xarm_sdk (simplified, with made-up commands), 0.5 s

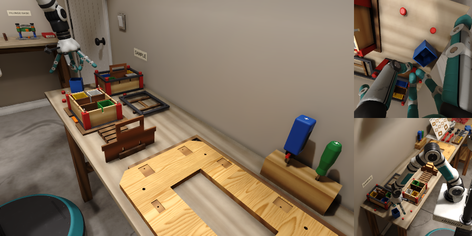R 503 103 131, 14 -13 -98, 76 65 2, 13, tips 0 -14 147, 111 -36 131, 9 11 147, -9 12 147, -112 -37 130. Base. Camera 19 -942 484, 68 53 -51, 64 -77 7
arm.set_servo_cartesian([503.3, 103.1, 131.1, 178.7, 10.8, 130.5])
arm.set_gripper_position(68)
arm.move_thumb(0.0, -14.3, 146.6)
arm.move_index(110.7, -36.0, 131.2)
arm.move_middle(8.7, 11.5, 146.7)
arm.move_ring(-8.6, 11.5, 146.9)
arm.move_little(-112.4, -36.6, 129.6)
base.move(0.0, 0.0, 0.0)

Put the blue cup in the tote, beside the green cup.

arm.set_servo_cartesian([509.9, 156.8, 109.6, 179.9, 10.1, 143.5])
arm.set_gripper_position(66)
arm.move_index(113.2, -36.7, 128.8)
arm.move_middle(9.3, 11.7, 147.2)
arm.move_ring(-8.4, 11.5, 146.9)
arm.move_little(-112.6, -36.8, 129.5)
